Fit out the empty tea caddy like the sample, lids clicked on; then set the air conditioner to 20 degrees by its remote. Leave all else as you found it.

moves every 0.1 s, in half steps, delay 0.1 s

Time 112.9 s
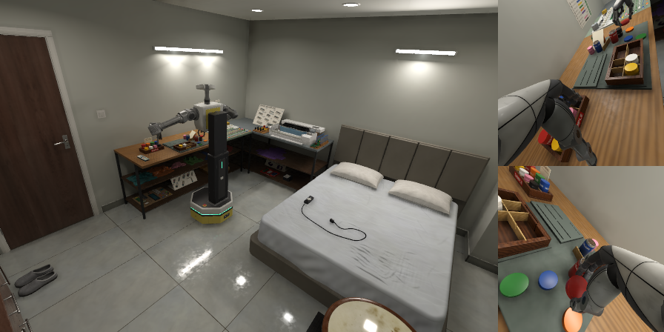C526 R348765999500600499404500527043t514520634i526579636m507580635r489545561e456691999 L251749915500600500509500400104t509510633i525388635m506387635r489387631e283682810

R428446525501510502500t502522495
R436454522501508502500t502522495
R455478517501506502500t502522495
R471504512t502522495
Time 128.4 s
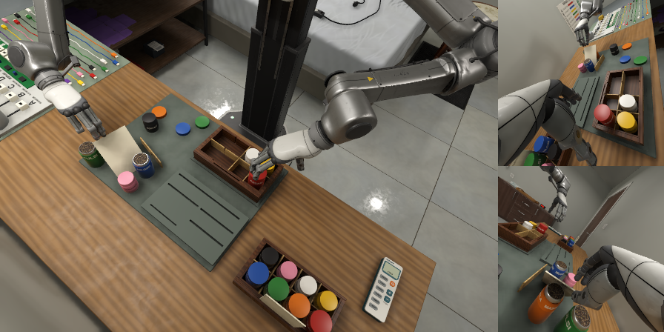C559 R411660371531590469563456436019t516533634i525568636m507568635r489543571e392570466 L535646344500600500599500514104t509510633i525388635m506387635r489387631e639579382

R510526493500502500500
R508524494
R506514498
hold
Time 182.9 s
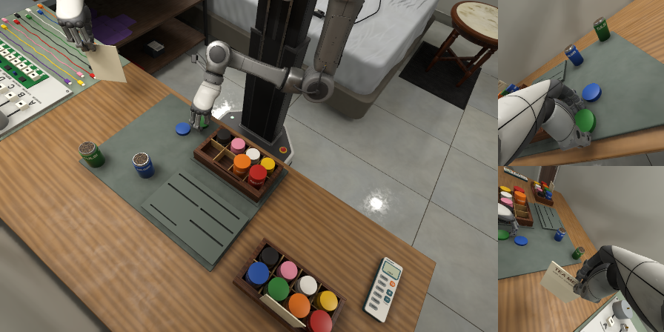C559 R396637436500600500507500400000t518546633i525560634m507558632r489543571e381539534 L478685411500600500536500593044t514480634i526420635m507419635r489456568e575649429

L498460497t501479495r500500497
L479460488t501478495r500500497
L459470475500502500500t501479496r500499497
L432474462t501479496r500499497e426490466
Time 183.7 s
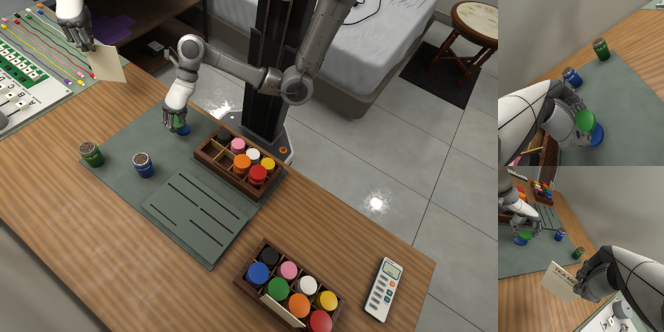C559 R395637436500600500507500400000t518546633i525560634m507558632r489543571e381539534 L455674397501600500539499592044t514480634i526420635m507420635r489455561e550644419

L408474444t502478495r500499499e411462462
L407472443499504503500t502478495e412456464
L405472444t502478495e415448461
L405472444499504503500t502478495e417436446
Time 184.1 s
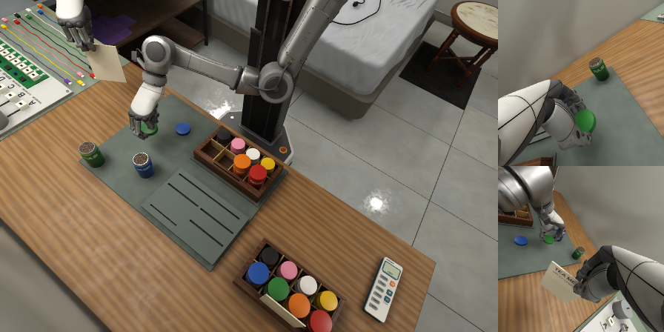C559 R395637436500600500507500400000t518546633i525560634m507558632r489543571e381539534 L435669386501600501541499591044t514480634i526420635m507420635r489454560e532635412

L408474444t502478495e419422435
L407472443497504502500t502478495e418414440
L407472443t502478495e416404449
L412472446499502503500t502478495e416396456
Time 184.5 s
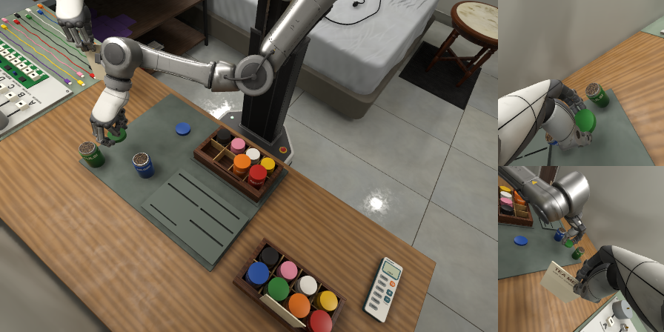C559 R395637436500600500507500400000t518546633i525560634m507558632r489543571e381539535 L414664374502600500543499590044t514480634i526420635m507420635r489454560e514618400

L420474451499502503500t502478495e419394471
L441484460t502478495e439416489
L466496475501502504500t502478495e461448500
L489500488t502478495e482478502
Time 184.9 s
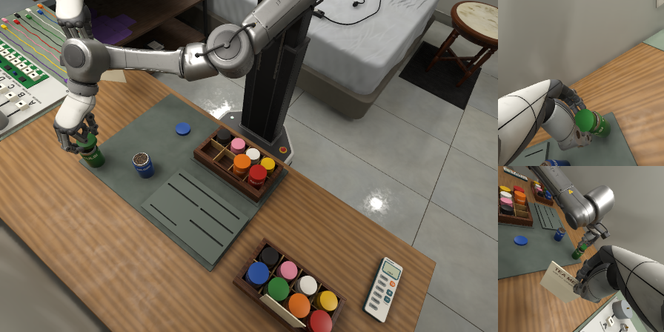C559 R395637436500600500507500400000t518546633i525560634m507558632r489543571e381539535 L401661366502600500544499590044t514480634i526420635m507420635r489454560e501601396

Lt502478495e492492503
Lt502478495
Lt502478495
Lt502478495
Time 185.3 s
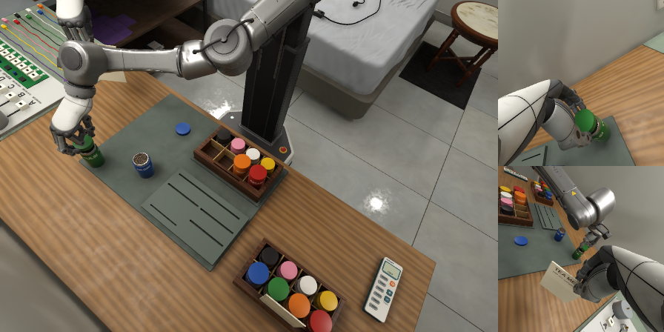C559 R396637436500600499507500400000t518546633i525560634m507558632r489543571e381539535 L400661366500600500544499590044t514480634i526420635m507420635r489454560e501600396

Lt502478495
L503502501498500501500t502478495i498511498
L503510501t502478495e488496508
L504518502t502478495e486494507
L504518502t502478495e486494507
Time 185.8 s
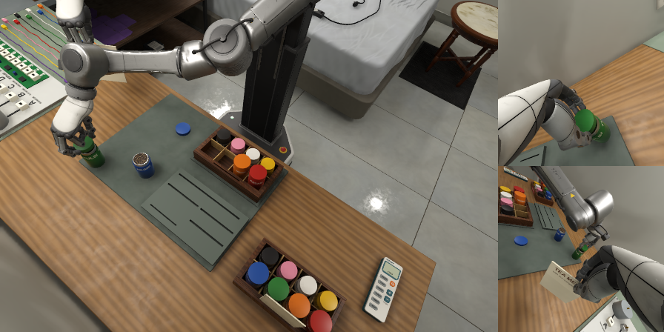C559 R396637436500600500507500400000t518546633i525560634m507558632r489543571e381539535 L400664366500600500544500590044t514480634i526420635m507420635r489454560e501600396

L503514501t502478495e487494509
L503514501500500500500t502478495e488492511
L504510502t502478495e490494510
Lt502478495
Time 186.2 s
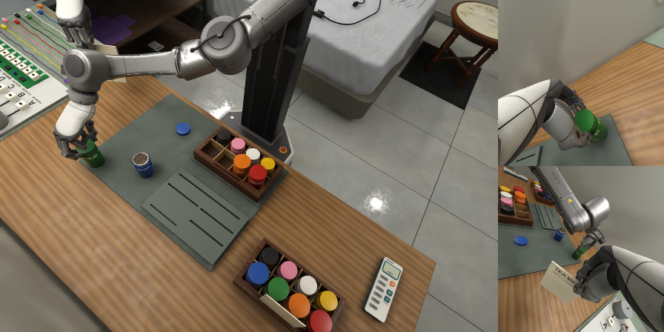C559 R395637436500600499507499400000t518546633i525560634m507558632r489543571e381539535 L400667366501600500544500590044t514480634i526420635m507420635r489454560e500599397

Lt502478495
Lt502478495
Lt502478495
Lt502478495
Lt502478495
L506498501t502478495
Lt502478495
Lt502478495
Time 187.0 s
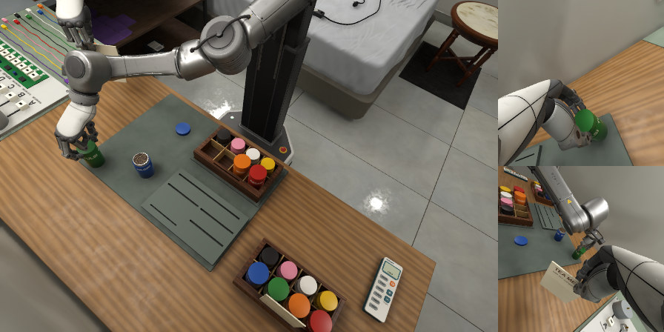C559 R395637436500600499507499400000t518546633i525560634m507558632r489543571e381539535 L400668366500600500544500590044t514480634i526420635m507420635r489454560e500600397

L506496501t502478495
Lt502478495
Lt502474494i498513498m500513496
Lt504461488i498519496m500519494r500500501
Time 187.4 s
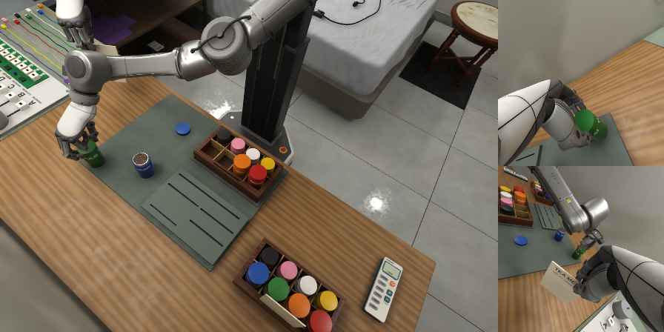C559 R395637436500600500507500400000t518546633i525560634m507558632r489543571e381539535 L400667366500600500544500590044t514480634i526420635m507420635r489454560e500600396

L504500502t504460487i498520495m499520493e491490504
L504506502t504459486i498522495m499521493e491488504
L506512501t504459486e488492508
L504520499t504459486m500522493r500500499e489498515
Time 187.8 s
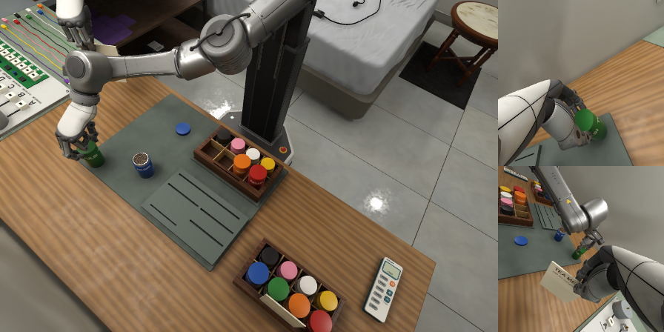C559 R396636436500600499507499400000t518546633i525560634m507558632r489543571e381539535 L400668366500600499544500590042t514479634i526421635m506420635r489454561e500598396

L504528499t504459486i497521494e488502521
L506526501t504459486m500521493e489504520
Lt504459485e491504516
Lt504459486
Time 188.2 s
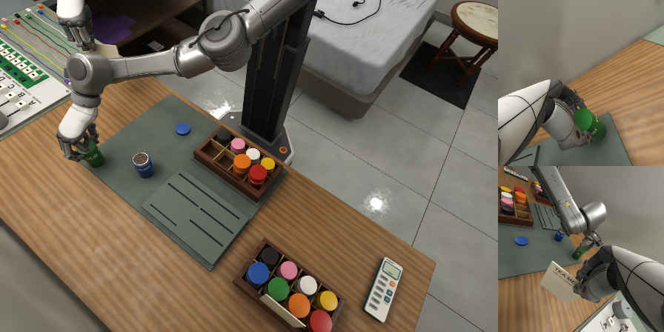C559 R396636436500600499507499400000t518546633i525560634m507558632r489543571e381539534 L400670366500600499544501590042t514479634i527422635m506421635r489454560e499597397

Lt504459486
L506516501t504458486
L506502501t504458486e498496497
L506482501t505458486e501482480
L506462501500500500500t504458486e502474472
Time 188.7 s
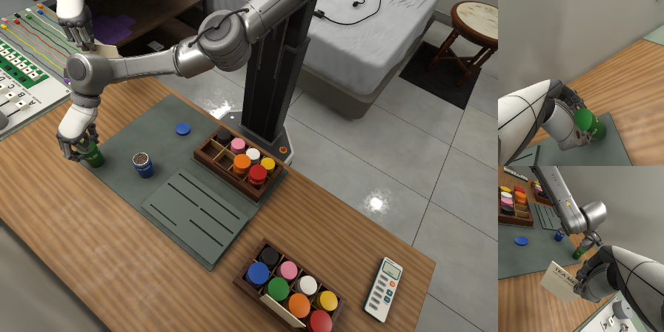C559 R396637436500600499507499400000t518546633i525560634m507558632r489543571e381539534 L400669366500600499544501590042t514480634i527422635m506421635r489454560e499596394

L506438501t504458486
L512420504t504458486
L519410504500502500500t505458486
L542426500t505458486
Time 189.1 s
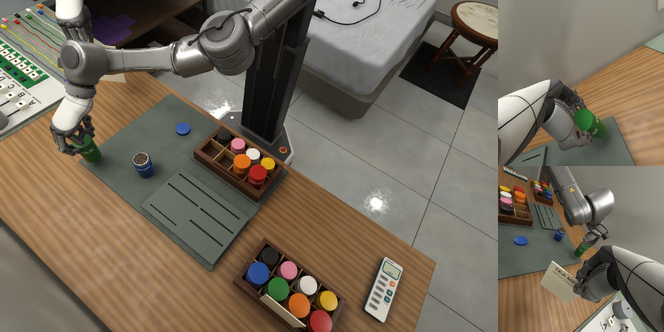C559 R395637436500600499507500400000t518546633i525560634m507558632r489543571e381539535 L401657366500600499544501590042t514480634i527422635m506421635r489454560e503590385

L566448501502504499500t505458486e555484435
L588468500502506499500t505458486e577504435
L603478502502508499500t505458486e590518440
L610482502502508499500t505458486e595516444
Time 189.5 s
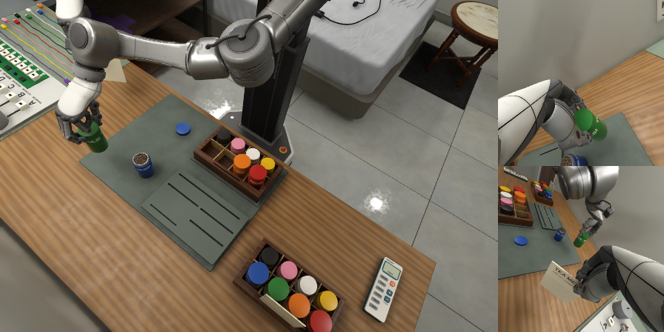C559 R395637436500600500507500400000t518546633i525560634m507558632r489543571e381539535 L415647366499600499547502588042t514480634i527422635m506421635r489454560e519590371

L612480503502508499500t505458486
L610482504501508497500t505458486
L609484503502508496500t505458486
L610484502502508496500t505458486e594492464
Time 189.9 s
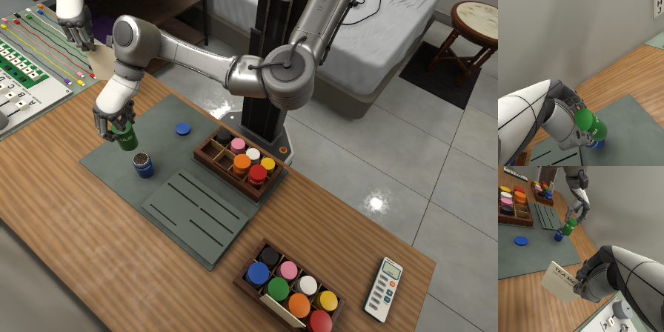C559 R396637436500600499507499400000t518546633i525560634m507558632r489543571e381539535 L438643367499600498552502585042t514480634i527422635m506421635r489454560e540592361

L610482502502508499500t505458486e597486467
L610482502502508499500t505458486
L610482502502508499500t505458486
L612484503501508497500t505458486
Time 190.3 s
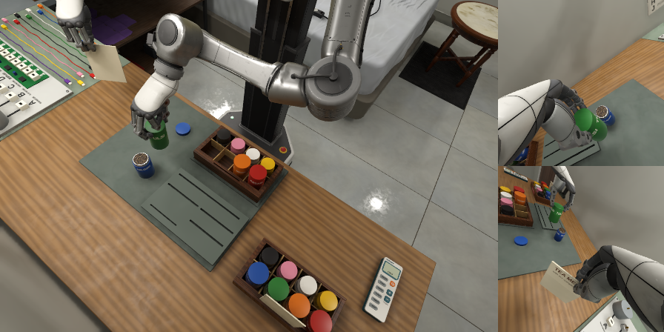C559 R396637436500600499507499400000t518546633i525560634m507558632r489543571e381539535 L460640367499600499557501582042t514480634i527422635m506421635r489454560e562590356

L612484503501508497500t505458486e604474489
L610482502501508497500t505458486
L610482502502508499500t505458486
L606484502502508499500t505458486
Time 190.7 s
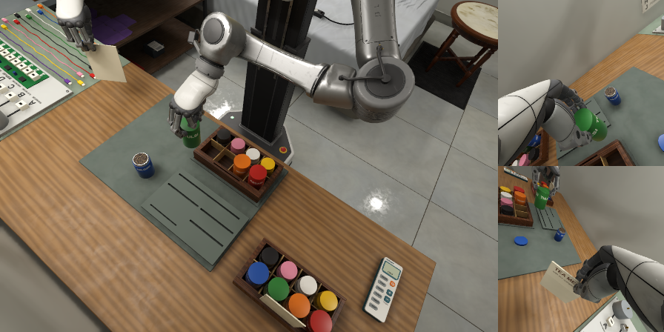C559 R396637436500600499507499400000t518546633i525560634m507558632r489543571e381539535 L482637368499600499562501579042t514480634i527422635m506421635r489454560e584585355

L599486502502508499500t505458486
L577500503502506499500t505458486
L554518501502504499500t505458486
L527538501t505458486e522506511
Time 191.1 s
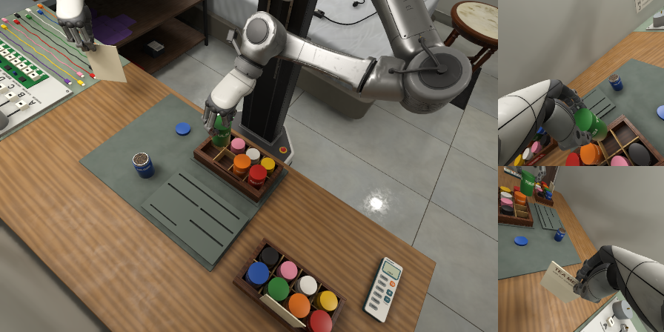C559 R396636436500600499507499400000t518546633i525560634m507558632r489543571e381539535 L500636368499600500566501575042t514480634i527422635m506421635r489454560e602580358

L510548500t505458486e506518508
L501534502t505458486
Lt505458486
Lt505458486
